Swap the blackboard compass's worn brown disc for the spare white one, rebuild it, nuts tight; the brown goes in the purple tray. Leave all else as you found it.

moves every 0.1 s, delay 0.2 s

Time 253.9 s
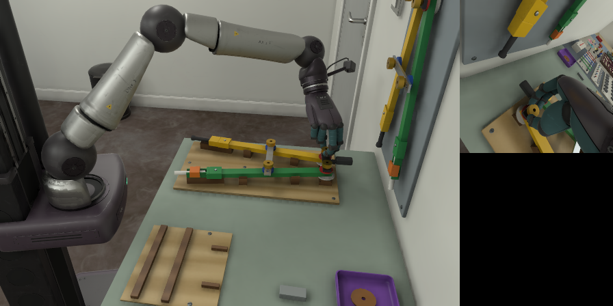C532 R561630461501600500518500402016t515532624i524562625m506563625r490542556l478541551e465558466

R496500501500467502500t501492500i500508500m500507500r500499502l500499501
R496498501500443501500i499509500m500507499r500499504l500499503
R497497499500432501500m500505500r500497504l501498506
R499497498500428501500t500498500i499502500m500501500r500499506
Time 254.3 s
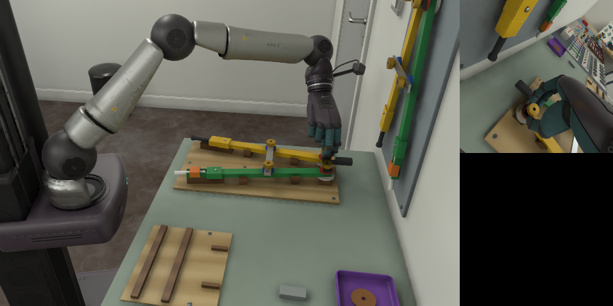C532 R560630461500600500517500401027t515526624i524568625m506569626r490541557l478541551e470564468

R501497497500429500500l500500502
R502496496500433500500i500499500r500501503l500500502
R501496497501438499500r500500502e489483442
R501497497501442499500r500500502l501499503e497492438
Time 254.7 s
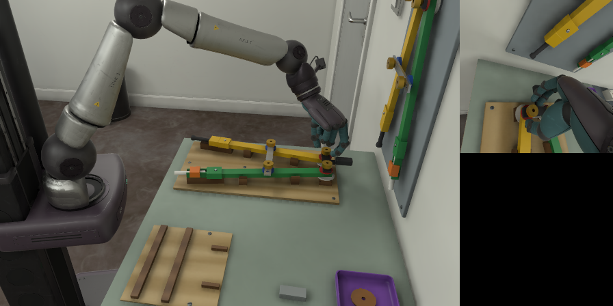C532 R561630461499600500584501445034t515523624i523572625m506572625r490540563l478540556e456548457

R500497497501445499500r500500502l500500502
R500498497501447499500
R499498497501447499500l500500501
R499500496501444499500
